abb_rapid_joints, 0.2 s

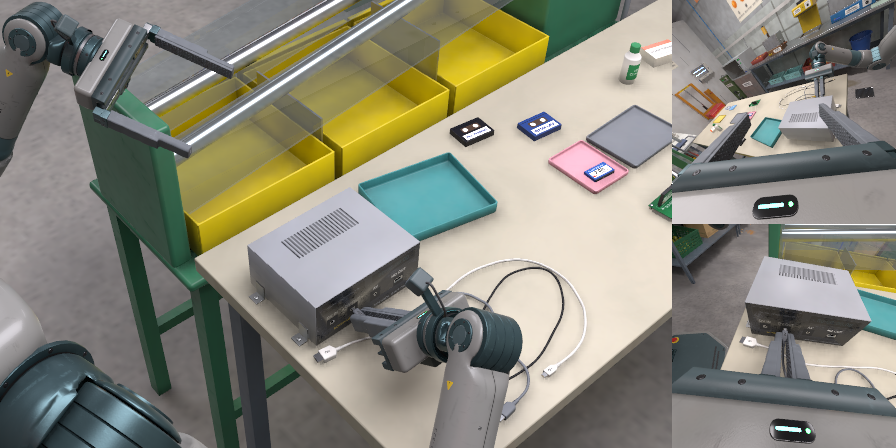R joints 18 34 1 116 -95 92 -41, 539 -216 36, 21 78 -59, 96 -26 0, 9. L joints 42 29 -11 124 -93 77 -33, 568 79 267, 29 -91 -30, -92 -18 -35, 128. Torso joints 610. Camera -158 -650 1022, 59 41 -70, 57 -82 0
T_ROB_R: MoveAbsJ [17.9,34.0,0.7,116.1,-94.7,91.6,-40.8], vmax, fine, tool0;
T_ROB_R: g_MoveTo 9.1;
T_ROB_L: MoveAbsJ [42.3,29.2,-11.4,123.5,-92.8,77.4,-33.0], vmax, fine, tool0;
T_ROB_L: g_MoveTo 128.0;
Set_torso [609.9];

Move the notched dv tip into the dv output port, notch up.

T_ROB_R: MoveAbsJ [18.5,33.2,-0.3,116.3,-95.5,91.2,-40.2], vmax, fine, tool0;
T_ROB_R: g_MoveTo 0.0;
T_ROB_L: MoveAbsJ [42.3,29.3,-11.3,123.4,-92.7,77.4,-33.1], vmax, fine, tool0;
